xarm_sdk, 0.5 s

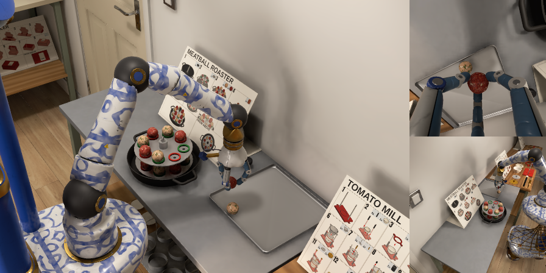R 521 -27 105, -1 1 -100, 84 55 0, 33, tips 0 -24 146, 21 13 146, -22 13 146. Base. Camera -262 -990 1235, 46 65 -61, 82 -58 0
arm.set_servo_cartesian([521.3, -27.2, 105.1, -179.8, -0.8, 123.3])
arm.set_gripper_position(200)
arm.move_thumb(0.0, -24.2, 146.2)
arm.move_index(21.4, 12.5, 146.0)
arm.move_middle(-21.8, 12.6, 146.2)
base.move(0.0, 0.0, 0.0)

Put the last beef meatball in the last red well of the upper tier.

arm.set_servo_cartesian([485.4, 93.3, 132.2, -179.7, -1.2, 125.6])
arm.set_gripper_position(113)
arm.move_thumb(0.0, -15.9, 143.1)
arm.move_index(11.2, 6.3, 141.3)
arm.move_middle(-11.5, 6.2, 141.4)
